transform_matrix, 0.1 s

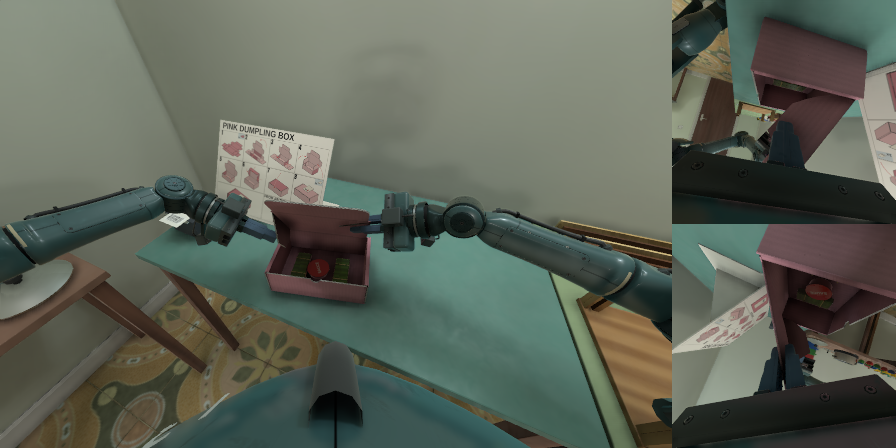R 482 -47 171, 36 83 -43, -84 8 -53, 6. L 475 148 145, -8 -86 -50, 100 -10 1, 0. Base. Head 0 42. Camera 113 0 510, 74 0 -67, 0 -100 0
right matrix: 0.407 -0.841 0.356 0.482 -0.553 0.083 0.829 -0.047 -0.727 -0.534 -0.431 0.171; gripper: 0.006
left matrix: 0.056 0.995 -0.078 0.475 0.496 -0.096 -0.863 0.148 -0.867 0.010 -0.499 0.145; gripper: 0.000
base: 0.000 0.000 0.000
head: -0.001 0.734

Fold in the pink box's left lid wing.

right matrix: 0.519 -0.754 0.402 0.466 -0.557 0.059 0.829 -0.044 -0.649 -0.654 -0.389 0.156; gripper: 0.000
left matrix: 0.055 0.996 -0.076 0.467 0.496 -0.094 -0.863 0.153 -0.867 0.010 -0.499 0.135
head: -0.004 0.734
